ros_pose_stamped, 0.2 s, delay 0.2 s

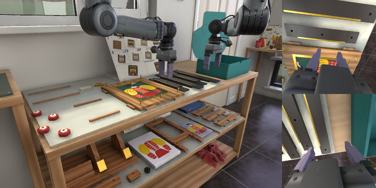R 370 -269 92, 0 0 -100, 58 -82 0, 94. L 253 12 81, 1 -1 -100, -86 -52 0, 49. Base. Camera -636 174 326, 93 -4 -36, -5 -100 -1
right_pose: {position: {x: 0.3702, y: -0.2692, z: 0.0917}, orientation: {x: 0.953, y: 0.304, z: -0.001, w: 0.002}}
right_gripper: {position: 0.0940}
left_pose: {position: {x: 0.2526, y: 0.0125, z: 0.0811}, orientation: {x: 0.871, y: -0.492, z: 0.004, w: 0.001}}
left_gripper: {position: 0.0486}
base: {forward: 0.0000, left: 0.0000, turn_left: 0.000}

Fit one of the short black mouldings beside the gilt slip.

right_pose: {position: {x: 0.3704, y: -0.2693, z: 0.0917}, orientation: {x: 0.953, y: 0.304, z: -0.001, w: 0.002}}
left_pose: {position: {x: 0.2790, y: 0.0021, z: 0.0816}, orientation: {x: 0.639, y: -0.769, z: 0.003, w: 0.002}}
left_gripper: {position: 0.0566}
base: {forward: -0.0001, left: 0.0002, turn_left: 0.000}
